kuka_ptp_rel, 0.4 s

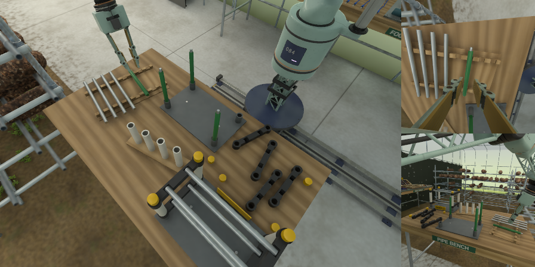R joints 35 63 56 18 70 -121, 891 -488 117, 5 32 -95, -98 20 1, 34. Torso joints 150. Camera 1248 312 777, -39 -36 -85, -69 72 1

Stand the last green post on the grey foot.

PTP_REL {A1 1.29, A2 2.88, A3 -2.70, A4 1.83, A5 1.13, A6 -2.19}
